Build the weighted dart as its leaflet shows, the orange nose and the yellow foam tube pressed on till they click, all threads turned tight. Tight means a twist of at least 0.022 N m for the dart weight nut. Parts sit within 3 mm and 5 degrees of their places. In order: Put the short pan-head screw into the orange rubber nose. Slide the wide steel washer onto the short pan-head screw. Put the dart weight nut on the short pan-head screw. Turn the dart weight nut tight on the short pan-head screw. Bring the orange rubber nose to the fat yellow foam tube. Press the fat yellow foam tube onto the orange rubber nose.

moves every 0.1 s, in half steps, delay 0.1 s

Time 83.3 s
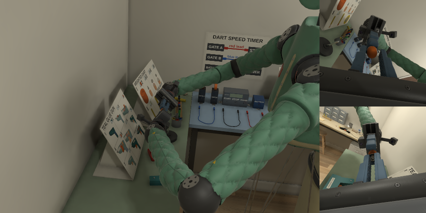C527 R514692612482500402432428512009e629684736 L515692610518500598547412491028e536664436

R502498499508500551500 L501496497490500450500
R503498498503500517500 L502496499497500483500
hold
L503498498500500500497
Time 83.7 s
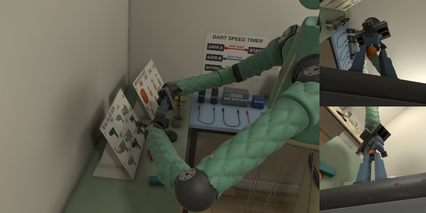C527 R515692612482500402458410507009e632689733 L515692610518500598517401497028e534659437

R501496497
hold
L502498499501500502497
hold
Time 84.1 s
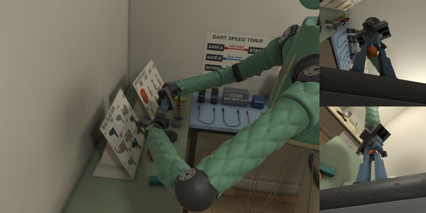C527 R514692611482500402458410507009e631689733 L515692610518500598517401497022e534659437

L502496499500500500497
hold
R503498498501500502500 L503496498500500500497
hold
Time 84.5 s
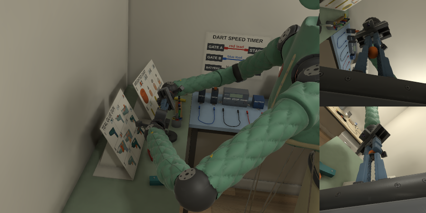C527 R514692611482500402458410508009e631689733 L515692610518500598517401497019e533659437

hold
hold
hold
R502498499490500454500e480480510 L502496499510500546500
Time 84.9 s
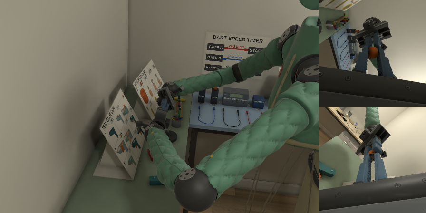C527 R515692611483500402458409507009e632689733 L515692610518500598517401497019e533659437

R502498499483500409500 L502496499519500592500
R501498497482500391500 L502496496521500609500
R501498497482500391500e466452521 L502496496521500609500
R501498497479500391500 L503496498523500608500
